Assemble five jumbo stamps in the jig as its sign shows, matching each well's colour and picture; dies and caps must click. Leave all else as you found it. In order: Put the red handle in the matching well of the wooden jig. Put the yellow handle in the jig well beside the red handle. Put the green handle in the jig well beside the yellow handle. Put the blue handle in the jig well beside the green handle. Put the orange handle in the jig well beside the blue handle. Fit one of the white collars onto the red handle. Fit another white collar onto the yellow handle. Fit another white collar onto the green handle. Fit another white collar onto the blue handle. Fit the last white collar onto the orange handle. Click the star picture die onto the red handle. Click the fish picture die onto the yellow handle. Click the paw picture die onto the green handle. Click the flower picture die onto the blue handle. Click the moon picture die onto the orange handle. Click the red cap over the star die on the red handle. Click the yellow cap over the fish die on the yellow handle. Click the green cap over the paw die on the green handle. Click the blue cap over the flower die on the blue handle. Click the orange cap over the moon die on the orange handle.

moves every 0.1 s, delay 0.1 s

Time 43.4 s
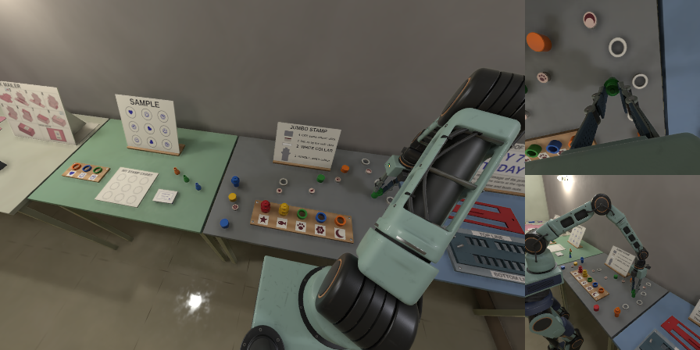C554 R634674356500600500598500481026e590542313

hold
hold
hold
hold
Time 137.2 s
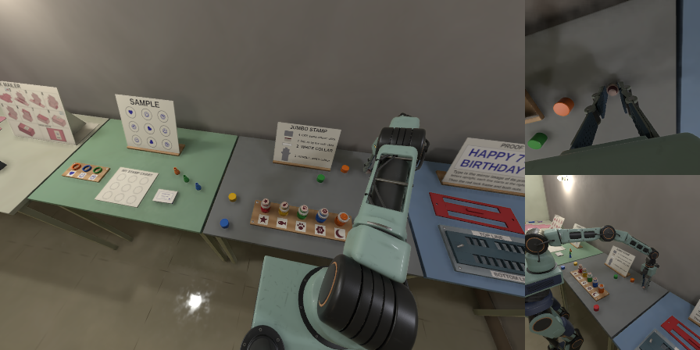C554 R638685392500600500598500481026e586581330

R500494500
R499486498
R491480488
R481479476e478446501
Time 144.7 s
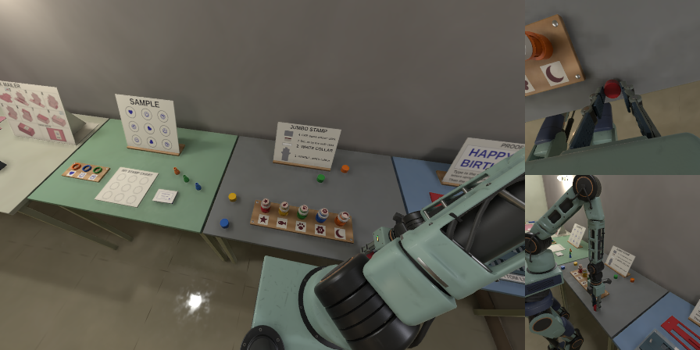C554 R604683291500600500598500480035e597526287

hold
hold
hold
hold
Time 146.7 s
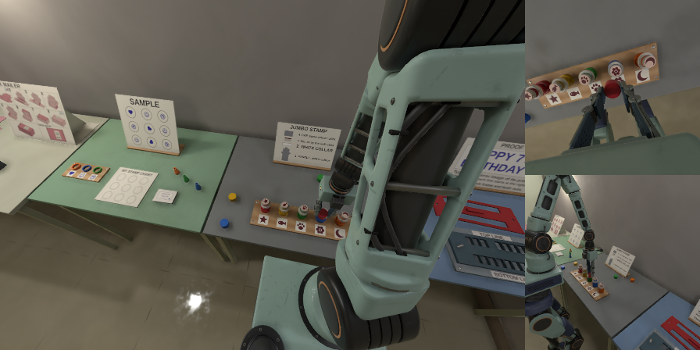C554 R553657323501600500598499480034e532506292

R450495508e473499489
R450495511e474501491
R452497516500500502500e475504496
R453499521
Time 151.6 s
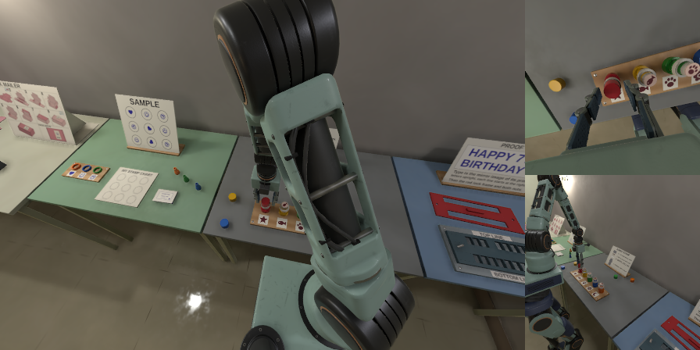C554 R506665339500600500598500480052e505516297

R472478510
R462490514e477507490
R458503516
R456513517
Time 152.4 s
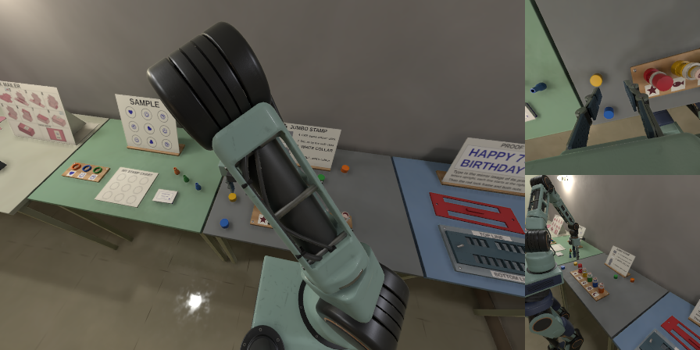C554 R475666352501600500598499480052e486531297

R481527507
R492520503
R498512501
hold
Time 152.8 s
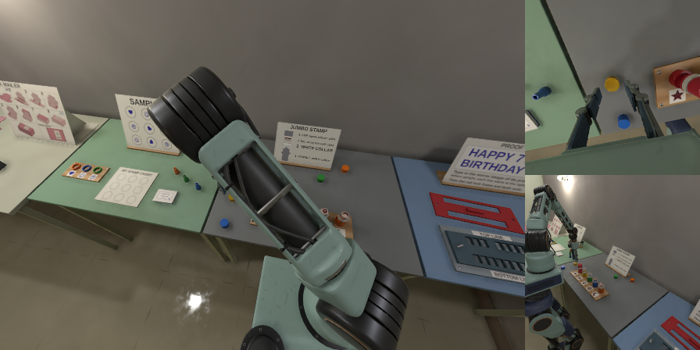C554 R469676354501600500598499480052e482538301

R500501500
hold
hold
hold
hold
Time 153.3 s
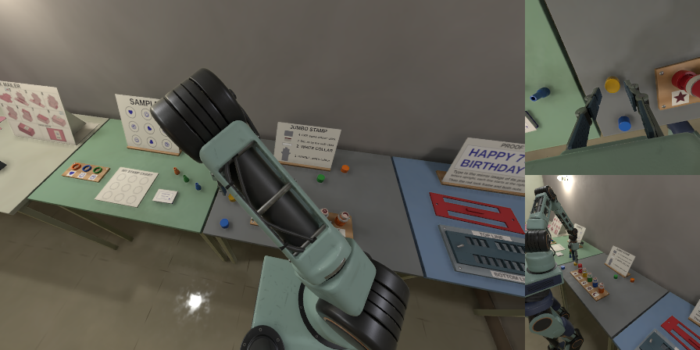C554 R468677354500600500598500480052e482538301

R500509501
R500518501
R501516501
R500508500500500500460
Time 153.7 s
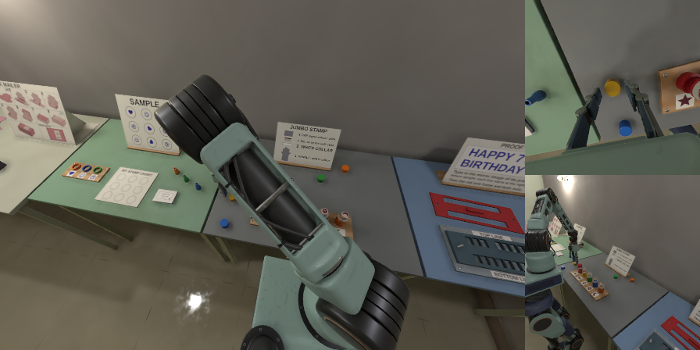C554 R469682354500600500598500480053e481541303

R500504499500500500460
R500503499500500500460
R500501500500500500461
hold
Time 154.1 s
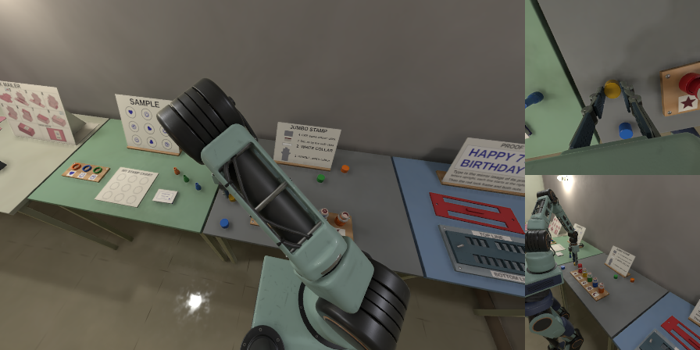C554 R468683354500600500598500480035e481542304

hold
R500494500
R501485500
R508471497
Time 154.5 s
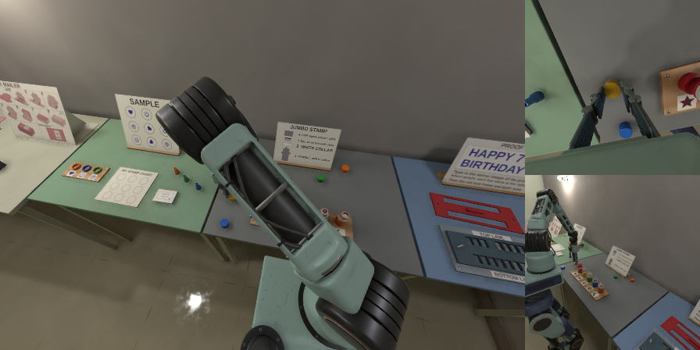C554 R469680354500600500598500480034e482540303

R516462494
R526462492e517468484
R535468489
R539475487
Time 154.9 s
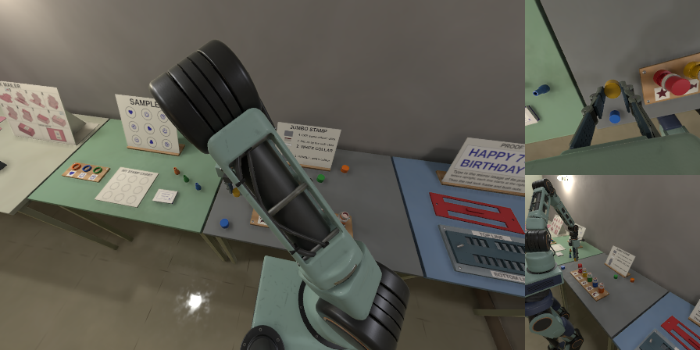C554 R479665351500600501598501480034e490526296

R542479487
R544482487
R545486486
R545489485
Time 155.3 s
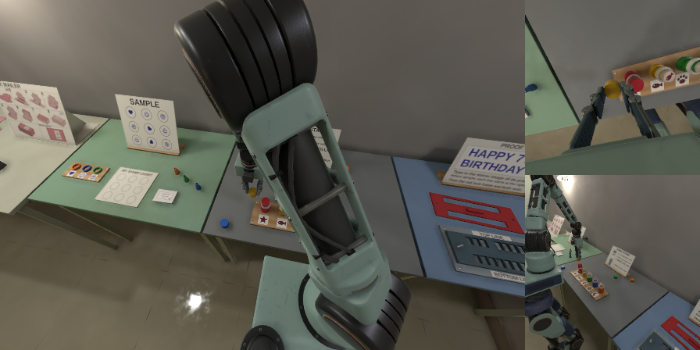C554 R498657345500600500598501480034e502516293

R545491485
R546495485
R545500486
R538508488e514498506
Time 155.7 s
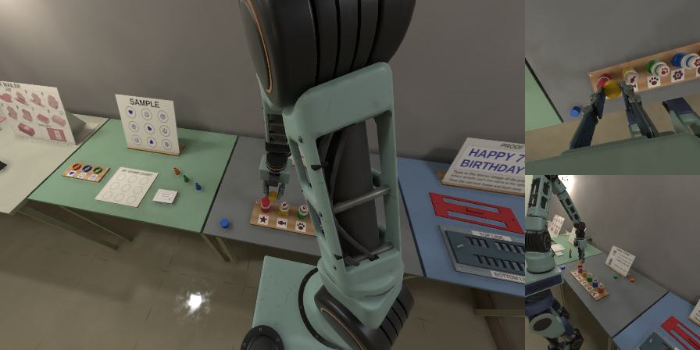C554 R518654338499600500598501480034e514510292

R528515491
R514514496
R505509499
R500504500
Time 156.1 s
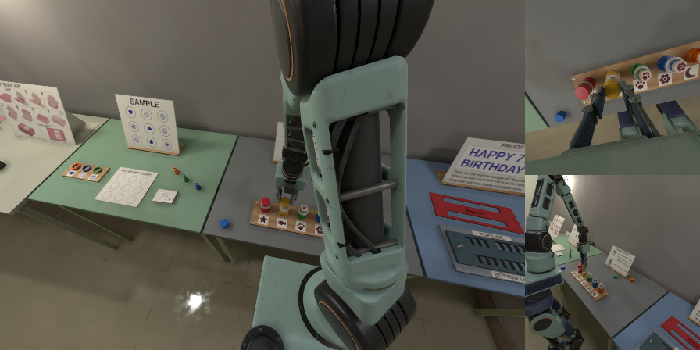C554 R525659335500600500598500480034e516511296

hold
hold
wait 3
R500503500
R501507500
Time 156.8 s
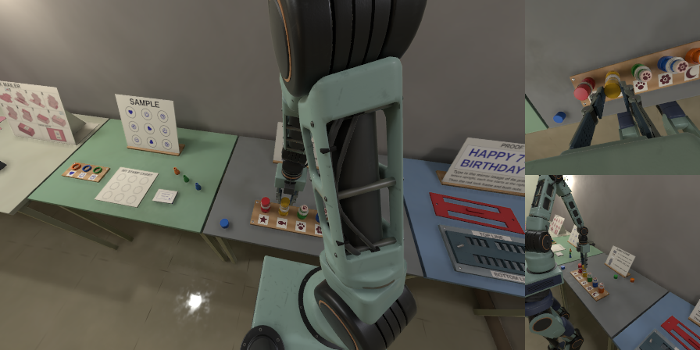C554 R525660335500600500598500480034e516512297

R501510500
R500511500
R500512500
R500513500
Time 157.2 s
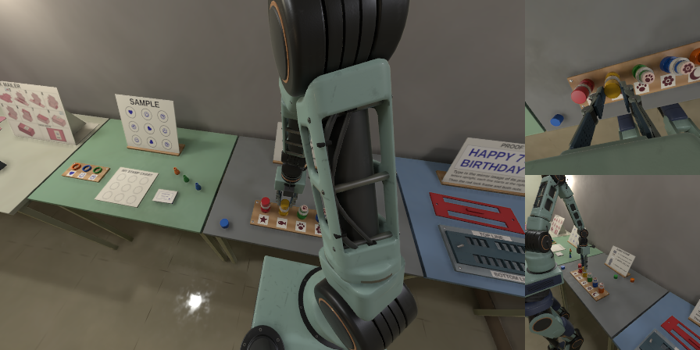C554 R526665336500600500598500480034e516515301

R500513500
R500511500
R500514500
R500515500
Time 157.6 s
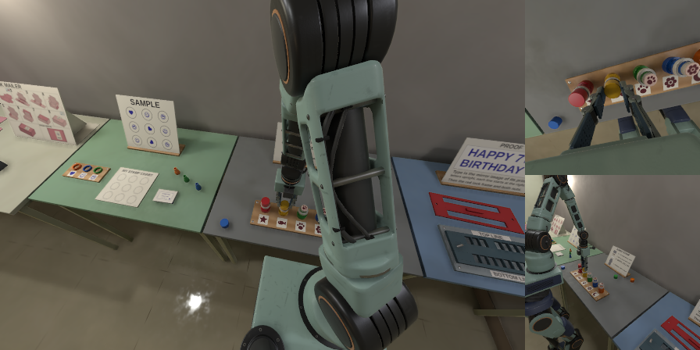C554 R525667336500600500598500480034e517516304

R500511500
R500505500
R500499500
R500494500
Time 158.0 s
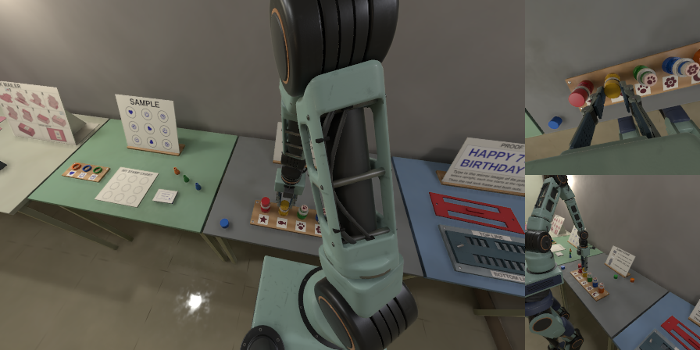C554 R526666336500600500598500480034e517515302

R500493499
hold
R500499500
hold
hold
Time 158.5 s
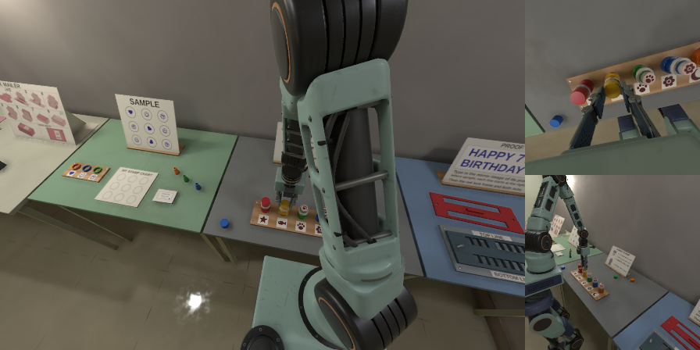C554 R526665335500600500598500480034e517514301

hold
R500504500500500500505
R500507500500500500518
R500506500
hold
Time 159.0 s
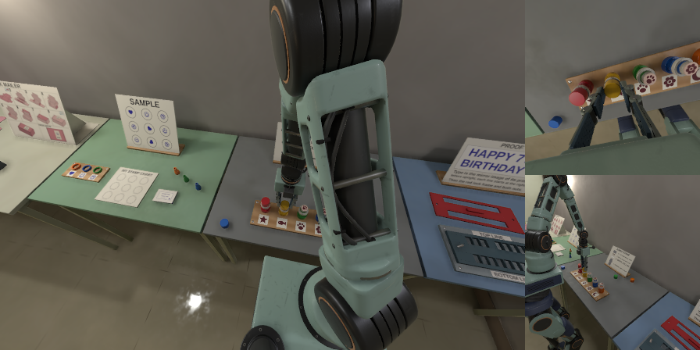C554 R526667335500600500598500480046e517516303

hold
hold
hold
R500491500
R502482502
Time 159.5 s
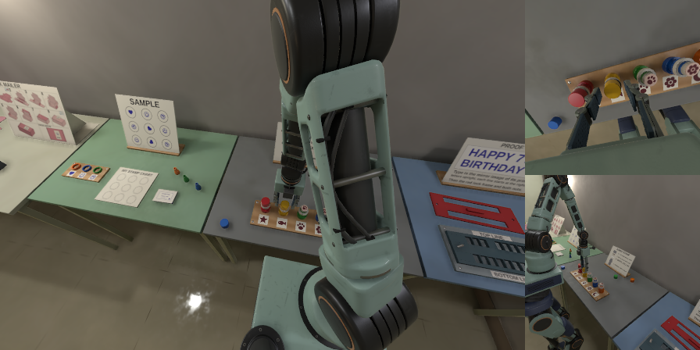C554 R526666335500600500598500480053e517515301

R512479511
R524482522
R532492529
R535501532
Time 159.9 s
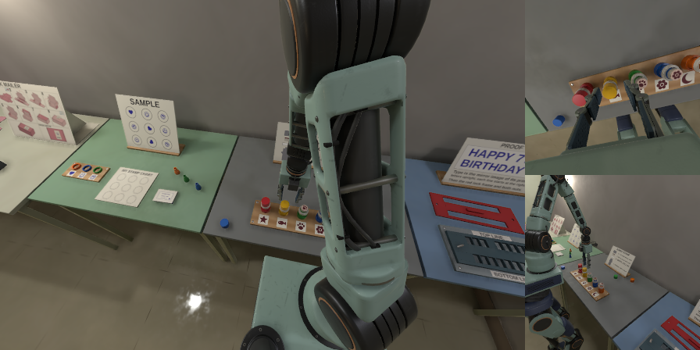C554 R532658342500600500598500480053e521513301

R535508533
R535510532e512518527
R535511531
R535512532
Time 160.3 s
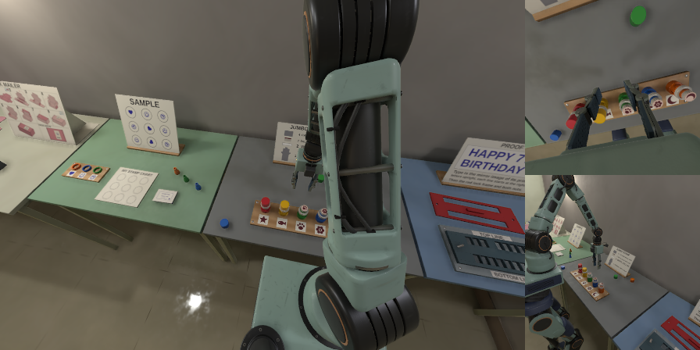C554 R548662356500600499598500480053e527521312

R535514532
R534515531
R533516531
R532517530
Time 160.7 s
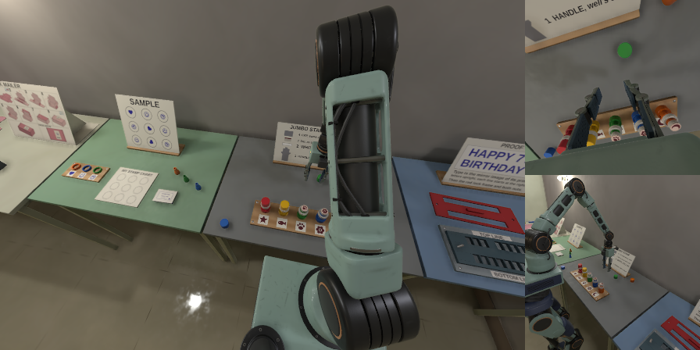C554 R563668369500600499598500480053e535531323

R529517526
R523516521
R512512511
R504509504
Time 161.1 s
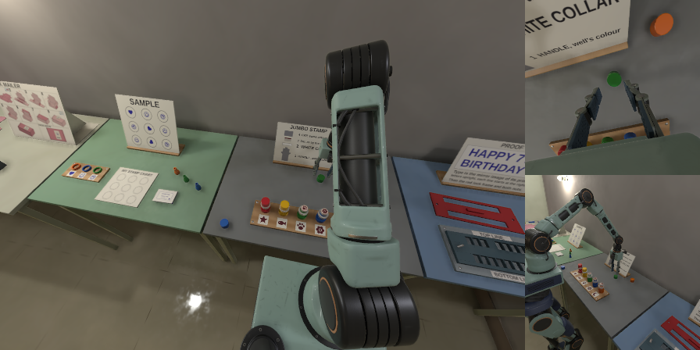C554 R575675380500600499598500480053e542541330

hold
R500501500
hold
hold
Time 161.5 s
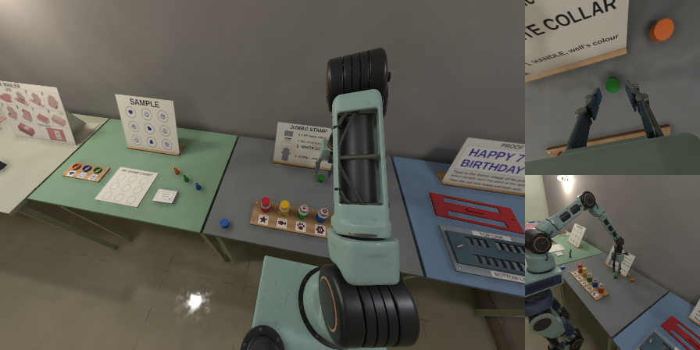C554 R575677380500600500598500480053e542542330

hold
R500510500
R500519500
R500517501
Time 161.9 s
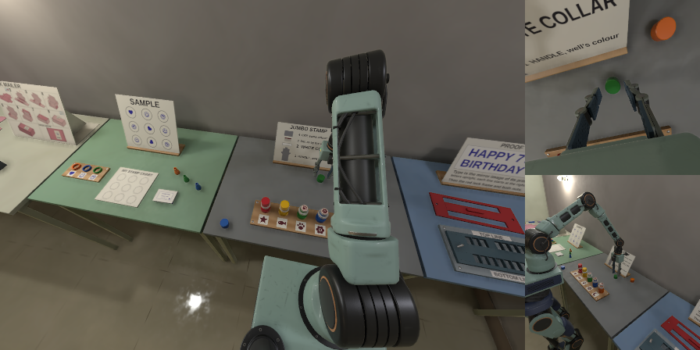C554 R575681380500600500598500480053e543544332

R500509500501500500460
R500503500501500500460
R500502500500500500460
R500501500500500500460
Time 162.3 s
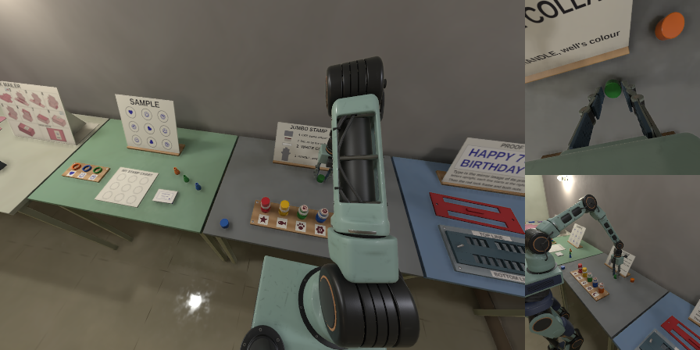C554 R575683380500600500598500480035e544546333

hold
hold
hold
hold
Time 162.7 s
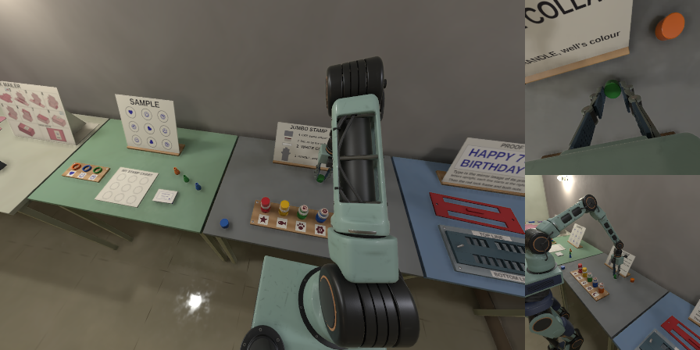C554 R575683380500600501598500480034e544546333

R500494500
R498486497
R491479485e488479488
R483477471e483470482
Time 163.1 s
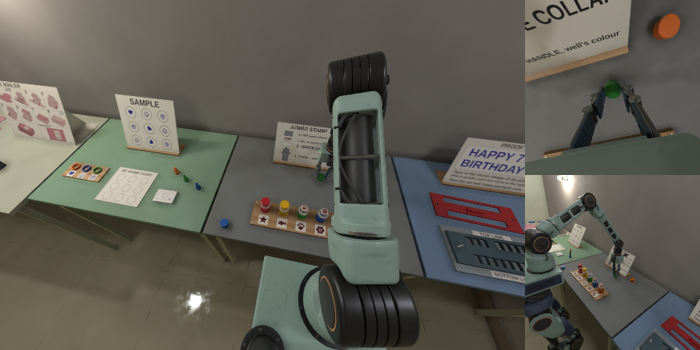C554 R573678377500600501598500480034e541541330

R478476464499499499500e484466477
R477478462e486467475
R477480461499500500500e487470474
R477481461e487471473
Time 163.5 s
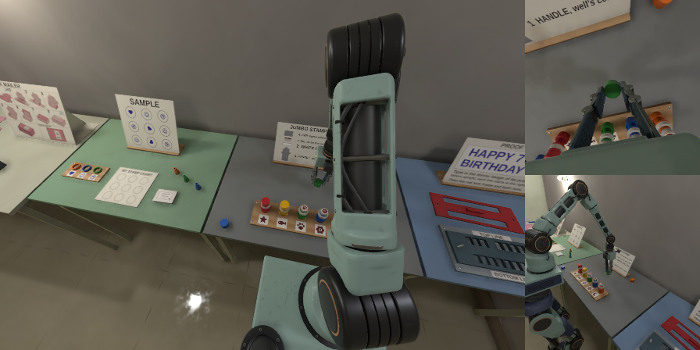C554 R563668361501600501598499481034e535526319

R476482461
R476483461
R476484460
R476486461
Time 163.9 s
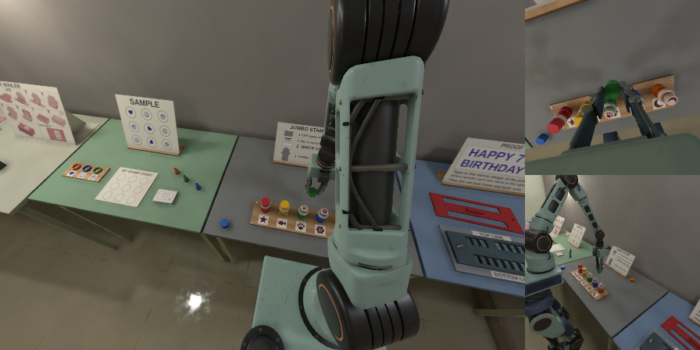C554 R553661344501600501598499481034e531514305

R479492465
R483499472
R490504484
R496505495
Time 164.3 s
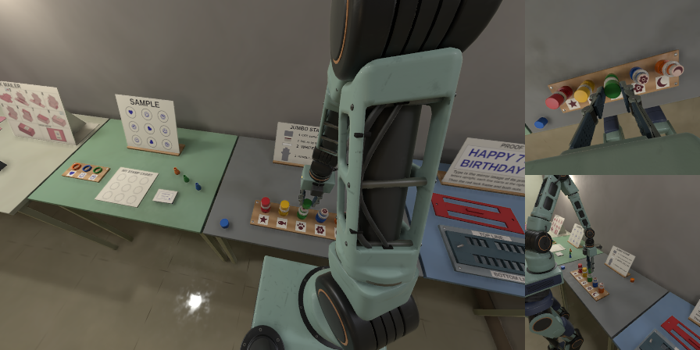C554 R545659332501600501598499481034e528509298

R500504500
hold
hold
hold
hold
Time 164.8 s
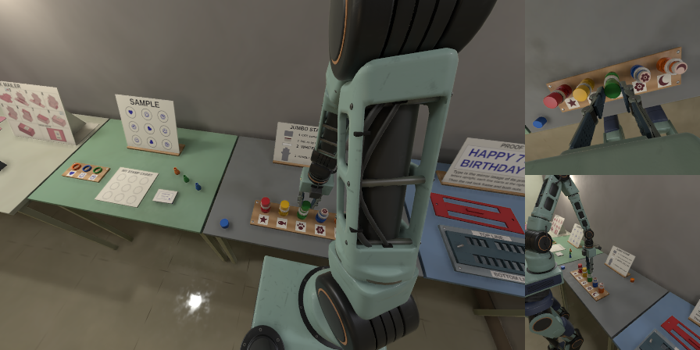C554 R545660332501600500598499481034e529510299

R500503500
R500506500
R500509500
R500511500
R500513500
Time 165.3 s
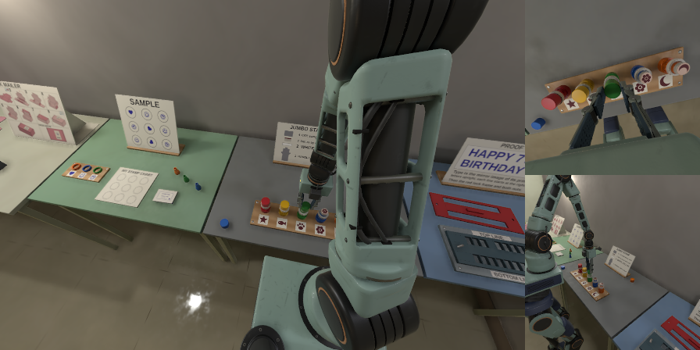C554 R545663332501600500598499481034e530512302

R500513501
R500512500500500501500
R500511500
R500514500
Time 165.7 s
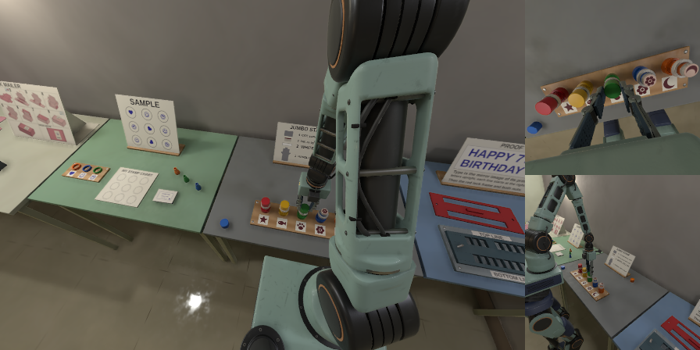C554 R545667332500600500598500481034e532514306

R500515500
R500511500
R500505500
R500499500
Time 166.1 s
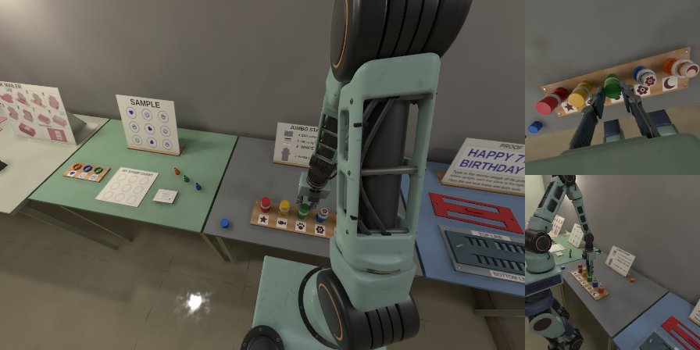C554 R545667332500600500598500481034e532514306

R500494500
R500493500
hold
R500499500
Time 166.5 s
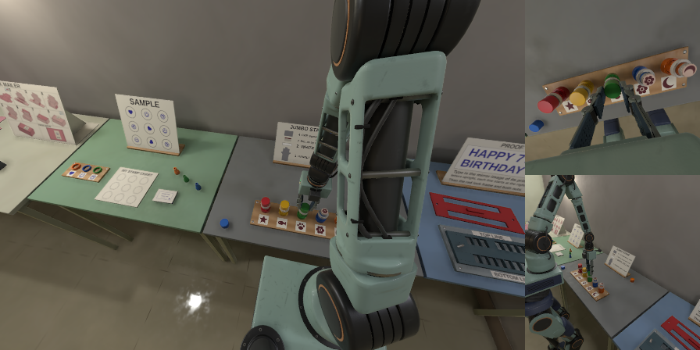C554 R545665332500600500598500481034e531513303

hold
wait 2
R500504500500500500505
R500507500500500500518
R500506500
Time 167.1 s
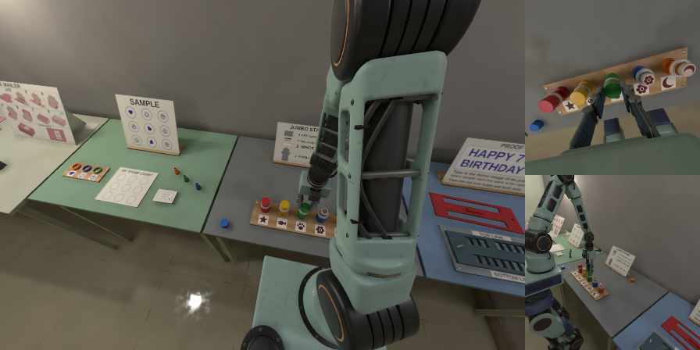C554 R545666332500600500598500481037e532514305

hold
hold
hold
hold
R500491500
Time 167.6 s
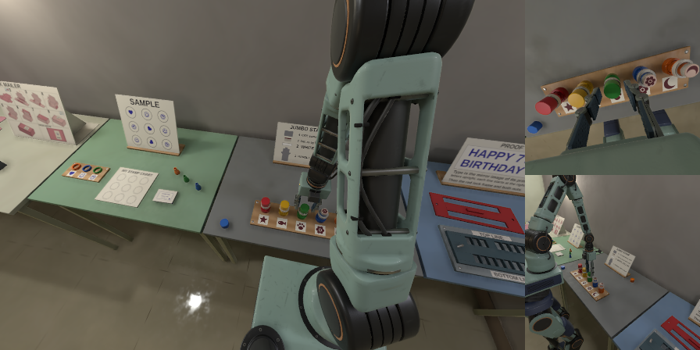C554 R545667332500600500598500481053e532514305

R497482500e486490483
R481480498e477489477
R464483496e473490474
R454491494e471495479
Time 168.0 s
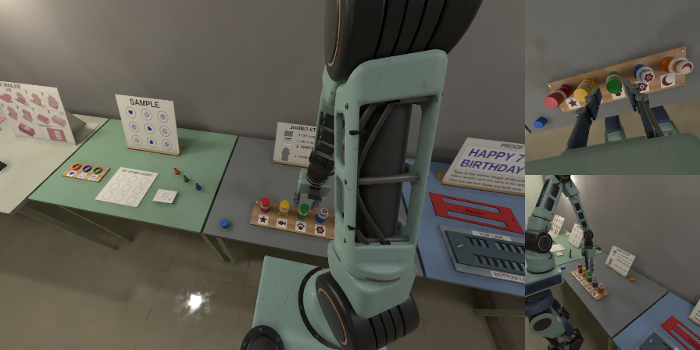C554 R540660331500600500598500481053e523509296

R450499494e471500487
R448505494e471504492
R449508494e472507493
R449509495e472509494
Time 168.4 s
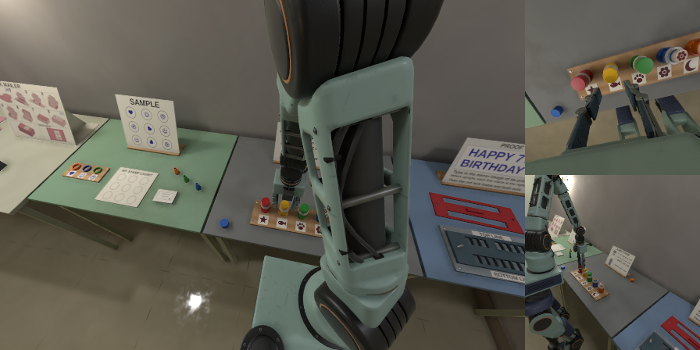C554 R518660329501600500598499481053e510511291

R449510494
R449511494
R450512494
R451513494
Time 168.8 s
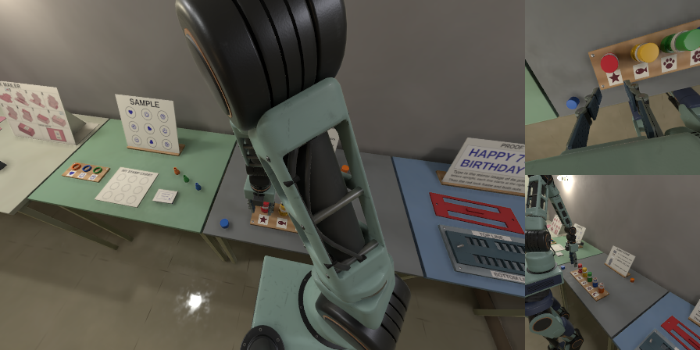C554 R496664327501600500598499481053e497516288

R451513494
R451514494
R452515495
R457515495
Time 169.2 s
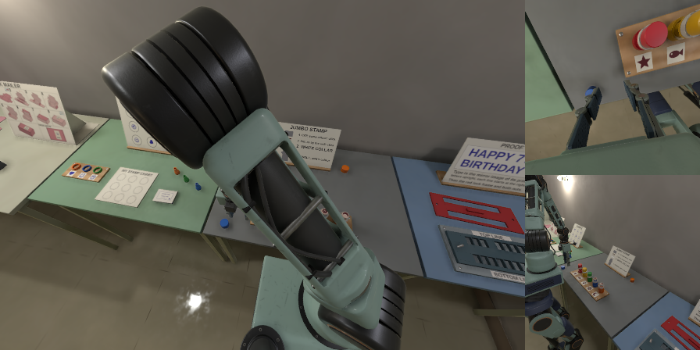C554 R475671324501600500598499481053e484524284

R465515496
R481512498
R494509499
hold
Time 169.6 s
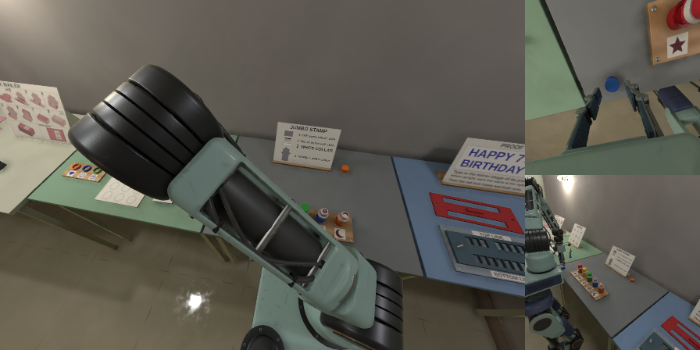C554 R463676323501600500598499481053e477530283

hold
hold
hold
hold
R500510501
